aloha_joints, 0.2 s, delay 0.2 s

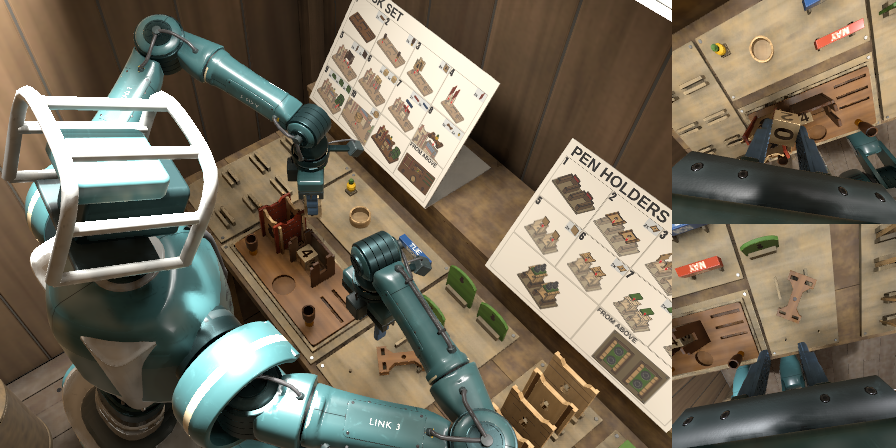R joints 84 57 -76 135 94 -99 -97, 319 -196 160, 0 0 -100, -11 -99 0, 39. L joints 112 27 -111 105 -73 75 30, 423 80 156, 0 0 -100, -67 -74 0, 33. Torso joints 369. Base. Camera -95 -573 1191, 40 45 -80, 74 -67 -1
[1.961, 0.467, -1.945, 1.833, -1.274, 1.307, 0.528, 0.30, 1.470, 1.003, -1.327, 2.348, 1.641, -1.721, -1.687, 0.35, 0.369, 0.000, 0.000, 0.000]

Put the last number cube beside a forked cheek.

[1.894, 0.378, -1.891, 2.068, -1.390, 1.262, 0.201, 0.01, 1.480, 1.003, -1.335, 2.348, 1.643, -1.717, -1.686, 0.35, 0.369, 0.000, 0.000, 0.000]
